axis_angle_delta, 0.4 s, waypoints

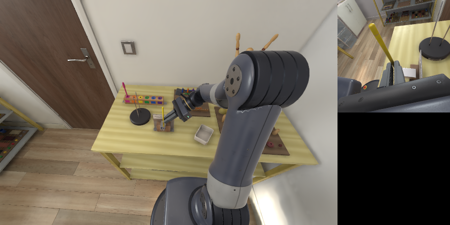R 390 199 162, -29 77 -57, 93 36 0, 6. Base. Head 4 50. Camera 18 159 662, 64 4 -77, 7 -100 0

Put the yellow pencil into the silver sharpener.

position: 0.0 0.1 -0.7; rotation: -0.12 0.10 -0.99 0.5; gripper: 0.0
base: 0.0 0.0 0.0
head: 0.0 -0.1
